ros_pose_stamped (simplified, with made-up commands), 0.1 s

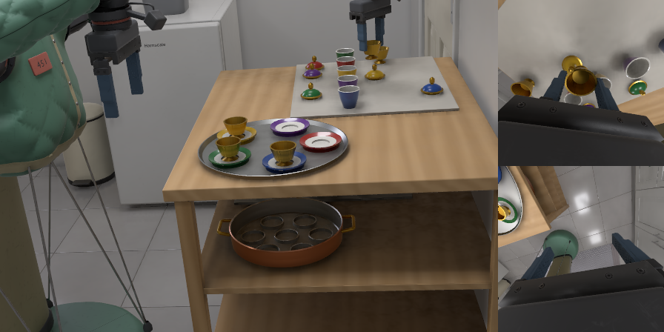R 513 -431 243, 0 0 -100, 0 -100 0, 110. L 887 371 111, 0 0 -100, -64 -77 -1, 53. Base. Camera 973 -1500 594, -22 89 -40, 98 19 -9
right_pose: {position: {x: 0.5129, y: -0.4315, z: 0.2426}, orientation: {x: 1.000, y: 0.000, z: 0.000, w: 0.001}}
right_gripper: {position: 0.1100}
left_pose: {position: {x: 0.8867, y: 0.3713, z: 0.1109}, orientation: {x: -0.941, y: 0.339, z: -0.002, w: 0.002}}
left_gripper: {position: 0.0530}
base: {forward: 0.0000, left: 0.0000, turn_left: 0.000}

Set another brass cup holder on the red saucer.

right_pose: {position: {x: 0.5132, y: -0.4311, z: 0.2427}, orientation: {x: 1.000, y: 0.000, z: 0.000, w: 0.002}}
left_pose: {position: {x: 0.8766, y: 0.3186, z: 0.1097}, orientation: {x: -0.940, y: 0.341, z: 0.000, w: -0.001}}
left_gripper: {position: 0.0431}
